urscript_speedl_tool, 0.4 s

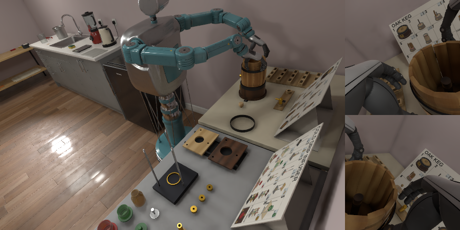R 359 588 1090, 7 98 19, 94 0 -33, 58, tips 20 13 124, 24 86 125, 6 86 125. L 428 596 1242, -10 98 -18, -87 0 49, 63, tips 16 -8 125, 24 -86 126, 6 -86 125. Base. Camera 1575, -13 60 79, 98 21 0

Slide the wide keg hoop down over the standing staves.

speedl(in_tool([-0.013, -0.014, 0.010, -0.05, 0.00, 0.18]), a=5) # right
rq_move(86) # right
set_thumb([-0.004, -0.005, 0.000]) # right
set_index([0.000, 0.000, 0.000]) # right
set_middle([0.000, 0.000, 0.000]) # right
speedl(in_tool([0.000, -0.015, -0.005, -0.04, 0.00, 0.18]), a=5) # left
rq_move(85) # left
set_thumb([0.000, 0.000, 0.000]) # left
set_index([0.000, 0.000, 0.000]) # left
set_middle([0.000, 0.000, 0.000]) # left
set_base([0.000, 0.000, 0.000])
